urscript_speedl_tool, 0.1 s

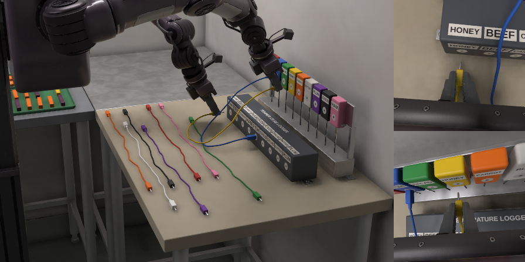R 234 647 1809, 39 87 31, 32 18 -93, 11. L 58 766 1910, 44 88 15, 32 0 -95, 11. Base. Camera 812, 0 40 92, 100 0 0

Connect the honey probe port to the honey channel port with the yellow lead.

speedl(in_tool([0.014, 0.001, 0.008, 0.00, 0.00, 0.00]), a=5) # right
rq_move(255) # right
speedl(in_tool([0.023, -0.001, 0.019, 0.00, 0.00, 0.00]), a=5) # left
rq_move(255) # left
set_base([0.000, 0.000, 0.00])
